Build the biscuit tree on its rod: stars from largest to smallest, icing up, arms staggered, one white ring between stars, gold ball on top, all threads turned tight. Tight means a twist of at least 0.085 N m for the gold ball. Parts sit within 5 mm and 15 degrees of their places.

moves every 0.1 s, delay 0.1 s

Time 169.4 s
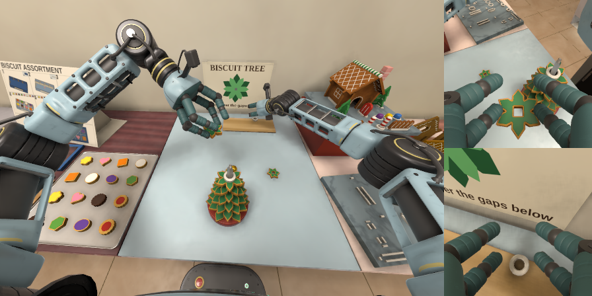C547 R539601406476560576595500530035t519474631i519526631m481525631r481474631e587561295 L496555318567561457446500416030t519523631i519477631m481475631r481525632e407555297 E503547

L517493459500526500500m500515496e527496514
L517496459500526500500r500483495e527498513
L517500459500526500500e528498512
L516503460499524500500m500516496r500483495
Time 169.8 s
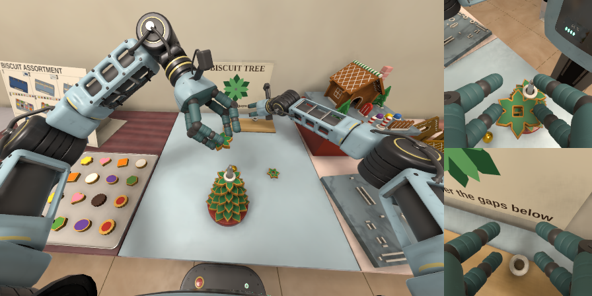C547 R539601406476560576595500530035t519474631i519526631m481525631r481474631e587561295 L501553305553561440425500434030t519523631i519477631m481475631r481525631e415554301 E503547

L513505466499520500500r500482495
L510505475500515500500
L506503484500509500500m500517495r500482494
hold
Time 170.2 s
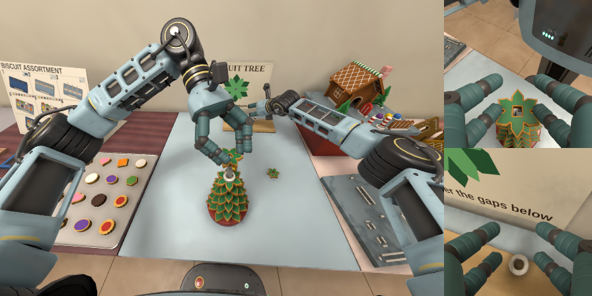C547 R539601406475560576595500530035t519474631i519526631m481525631r481474631e587561295 L505555296540561432414500449030t519523631i519477631m481475632r481524631e421555303 E503547

Lm500518495r500482494
hold
L499500499m500519494r500482494
hold
Lr500481494
Lm500520494
L499501498
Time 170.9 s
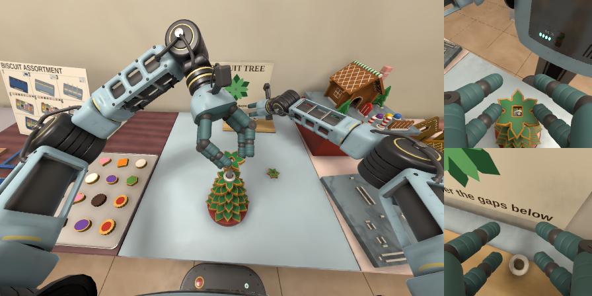C547 R539601406475560576595500530035t519474631i519526631m481525631r481474631e587561295 L505555296539560431413500450030t519523631i519477631m481475632r481524631e421555303 E503547

L499504497501501500500
L499508497m500521493r500481493
L499510498
L499512499r500480493
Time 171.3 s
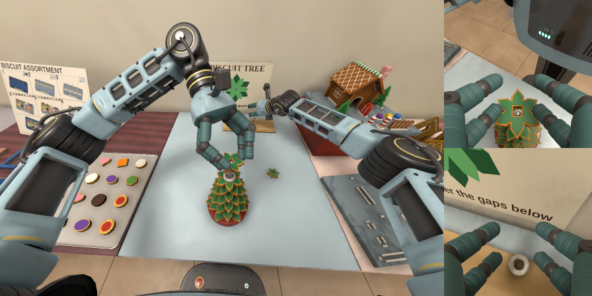C547 R539601406475560576595500530035t519474631i519526631m481525631r481474631e587561295 L505557295539561431413500451030t519523631i519477631m481475631r481524631e421556303 E503547

L499513499
L499512499m500522492
L500511498
L500509498
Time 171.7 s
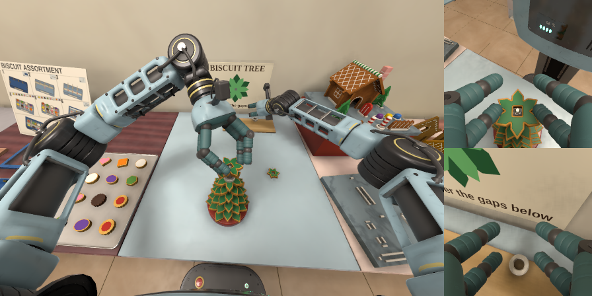C547 R539601406475560576595500530035t519474631i519526631m481525631r481474631e587561295 L505561295539561431413500451030t519523631i519477631m481475631r481524631e420558303 E503547

Lm500522492r500479493
Lm500523492
hold
hold
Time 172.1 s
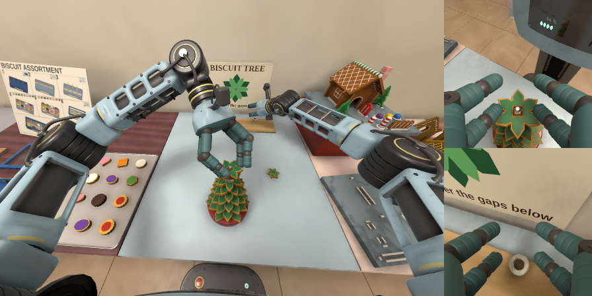C547 R539601406475560576595500530035t519474631i519526631m481525631r481474631e587561295 L505562295539561431413500451030t519523631i519477631m481475631r481525631e420559302 E503547

Lr500478493
Lm500524492
R500502498 L500501499
R500508499501500499500 L500504500500499500500m500524491r500477492
R501515499 L499507500
R500519499 L499509499
R500518499 L499510499m500524491
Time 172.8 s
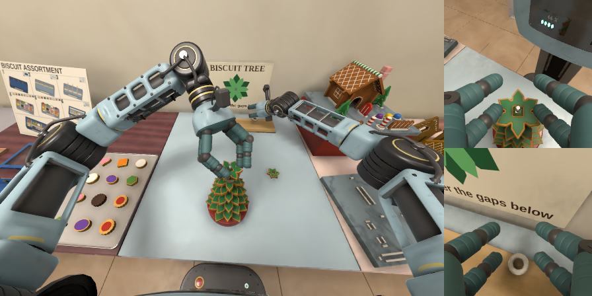C547 R539604406476560576595500530035t519474631i519526631m481525631r481474631e586563295 L505564295539561431413500451030t519523631i519477631m481476631r481525631e419560302 E503547

R500513498 L500509499
R500508498t500505500i500495500m500495500r500505500 L500507499t500512500i500488500m500513495r500488495
R500505498 L500504499501500501500m500511495r500490495
Rt500505500i500495500m500495500r500505500 Lm500509496r500491496
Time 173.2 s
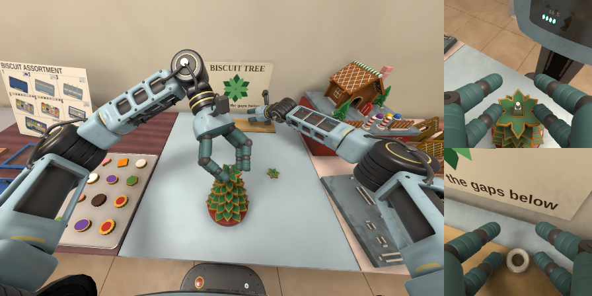C547 R539608406476560576595499531030t519477631i519524631m481523631r481476631e586564295 L505566295539561431413500450041t519529631i519472631m481476631r481525631e419561302 E503547

Rt500504500i500495500m500495500r500505500 Lm500507497r500493497
Rt500503499i500496499m500496499r500505499 L499496500500500500500m500505498r500495498
R501500499t500506498i500491497m500491497r500511497 L499489500m500504498r500497498
R501495499t500509497i500486495m500486495r500517494 L499476500m500502499r500498499e503487502
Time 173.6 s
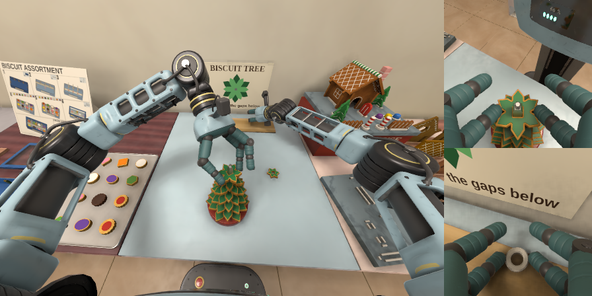C547 R539608406476560576595500531018t519483630i519517630m481518630r481479631e586565296 L505566295539561431413500450054t519535631i519465631m481474630r481526630e419561303 E503547

R501487499t500509497i500486495m500485495r500518494 L499459500m500501499r500500499e507476504
R498475492500498500500i500491497m500486495 L491450501501496500500m500499500r500501500
R493463480500493500500t500493503i500510504m500501501r500501501 L479451501502491501500m500496501r500505501
R488457465500488500500 L465462502503485502500m500492502r500508502
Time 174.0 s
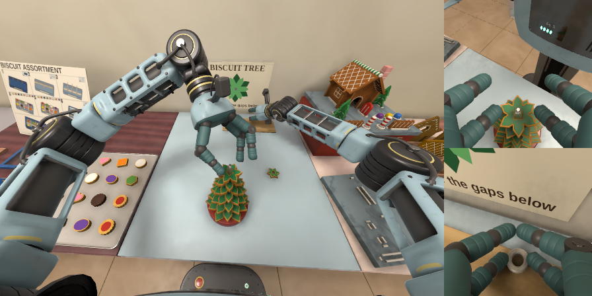C547 R539602404474560576595500532001t519489629i519507627m481511628r481489629e589562294 L503553296541562433415500447054t519535631i519465631m481473630r481527629e419553302 E503547

R483458452500483500500m500507503 L455478503503480502500m500492502r500508502
R480462444500479500500r500497501 L450492505504478503500m500494501
R478466439500477500500e534485476 L448500506503477503500e444499465
R478467437500476500500r500499500e532487475 L447503506503477504500
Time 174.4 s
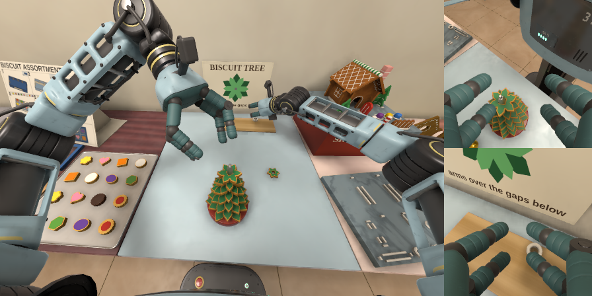C547 R534591391463560571588499547018t519483631i519517631m481517631r481483631e600557288 L491547297552565445427500432054t519535631i519465631m481466631r481534631e403552295 E503547

R478468436499475500500 L447504506503477504500
R478468436499475500500 L448504506503477505500
R478468436499475500500 L449505506503477505500
R478468436499475500500 L456504505502480505500
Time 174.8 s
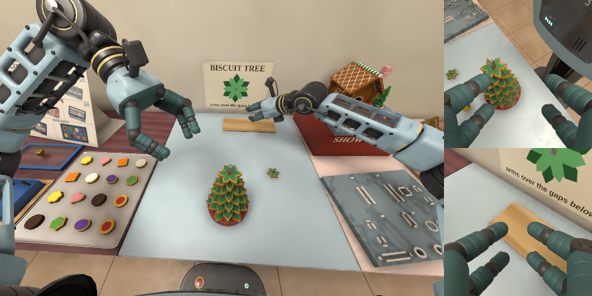C547 R527582372446560560574499567019t519482631i519517631m481517631r481482631e609554281 L475549300561569461446500416054t519535631i519465631m481465631r481535631e388552280 E503547

R478468436500475500500 L465503504502484504500
R478468436500475500500 L477502502501490503500
R478468436499475500500
R479468437499476500500 L495500500
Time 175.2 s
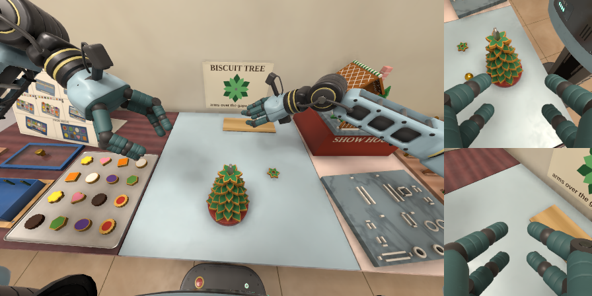C547 R520571350432560542552499585019t519482631i519517631m481517631r481482631e613553276 L464550302564572473461500408054t519535631i519465631m481465631r481535631e382552272 E503547

R479468437499475500500e505491493
R479468436500475500500
R478468436500475500500
R478470435500475500500
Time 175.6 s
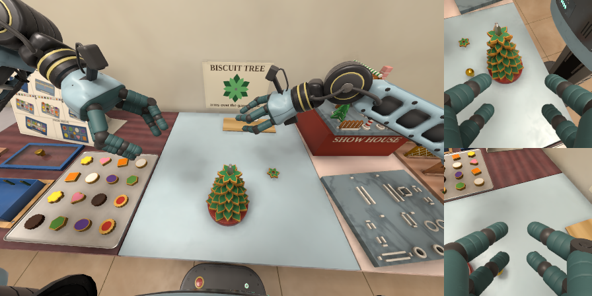C547 R514562333425560526532499595019t519482631i519517631m481517631r481482631e614550274 L463550302564572473462500408054t519535631i519465631m481465631r481535631e382552272 E503547

R478473435499475500500 L500500499
R478480434499475500500
R479489433499475500500
R481497439499477500500
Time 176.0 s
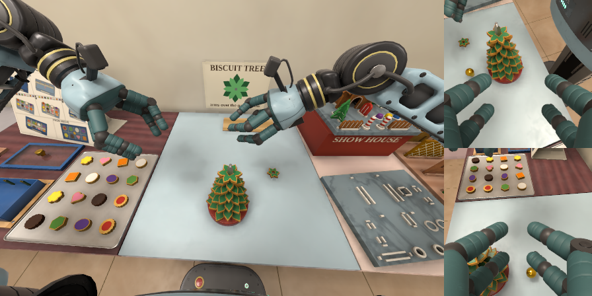C547 R507555313421561506507499600019t519482631i519517631m481517631r481482631e614549275 L463550302564572473462500408054t519535631i519465631m481465631r481535631e382552272 E503547

R486502451499482500500e497501504
R491503467500488500500
R495503481500493501500
hold
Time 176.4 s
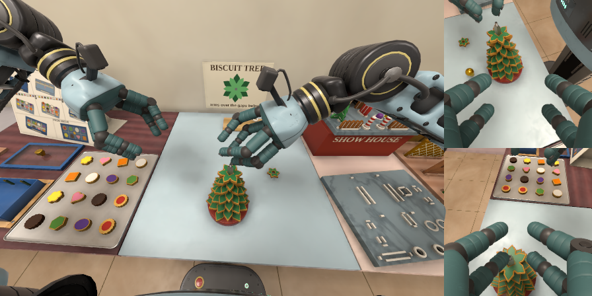C547 R503555298421561492489499599019t519482631i519517631m481517631r481482631e613549276 L463550302564572473462500408054t519535631i519465631m481465631r481535631e382552272 E503547

hold
hold
hold
R502502505499502500500t500494500i500506500m500506500r500494500
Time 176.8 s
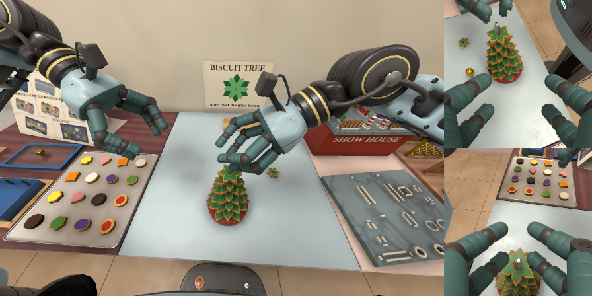C547 R503555297421560490487499599019t519482631i519518631m481518631r481482631e613549276 L463550302564572473462500408054t519535631i519465631m481465631r481535631e382552272 E503547

R505505512499506500500t500492500i500508500m500508500r500492500
R509511525499512500500
R514515536500518500500i500504500
R517519545500522500500
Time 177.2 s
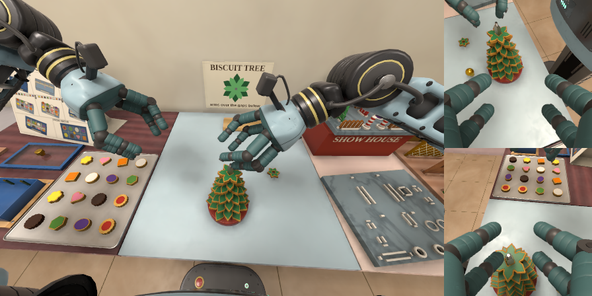C547 R505557303420560497497501600034t519475631i519525631m481525631r481475631e614550275 L463550302564572473462500408054t519535631i519465631m481465631r481535631e382552272 E503547

R519522549500524499500
R519522552501526500500
R519523553501526500500
R519523553501526500500e502501497
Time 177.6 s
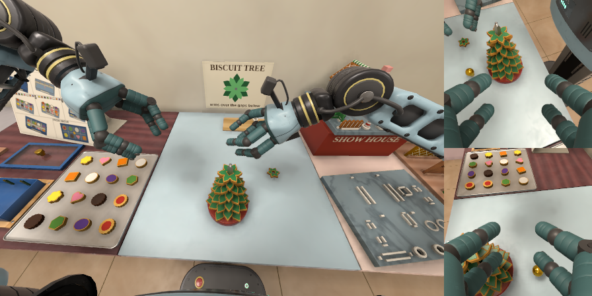C547 R510564320422560518523501597035t519474631i519525631m481525631r481475631e616552272 L463550302564572473462500408054t519535631i519465631m481465631r481535631e382552272 E503547

R520523553500526500500e500500500
R520523553500526499500e498498503
R520523553501527499500
R519522553501527500500
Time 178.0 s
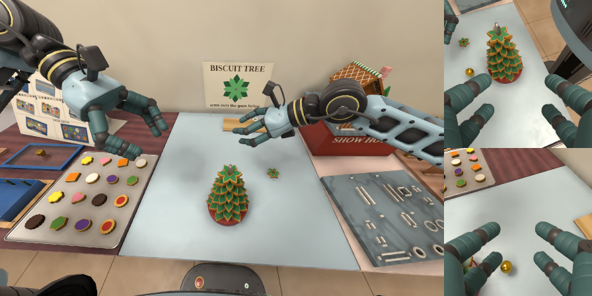C547 R516572337430561538548501588035t519474631i519525631m481525631r481474631e616552272 L463551302564572473462500408054t519535631i519465631m481465631r481535631e382552272 E503547

R519522553501527500500
R519522553501526500500
R519522553501526500500
R519522553501526500500
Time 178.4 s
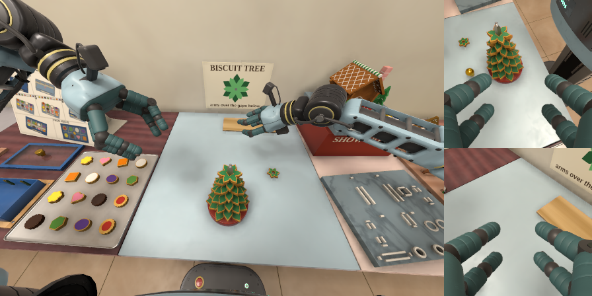C547 R523580356445561557573501569035t519474631i519525631m481525631r481474631e613554276 L463550302564572473462500408054t519535631i519465631m481465631r481535631e382552272 E503547

R519523553501527500500
R519522553501527500500
R519523553501527499500
R519522553501527499500
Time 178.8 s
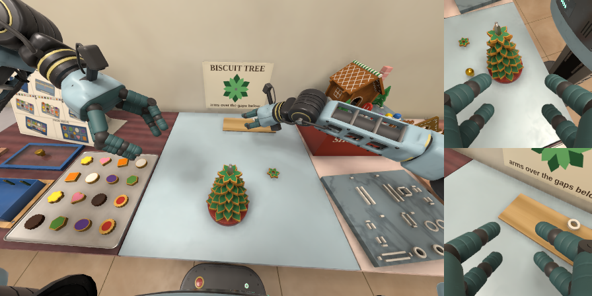C547 R529588374463561570589500546035t519474631i519525631m481525631r481474631e607556283 L463550302564572473462500408054t519535631i519465631m481465631r481535631e382552272 E503547

R519522553501527500500
R519522553501527500500e465509526
R519522553501526500500e461509526
R518522552501526500500e456509526
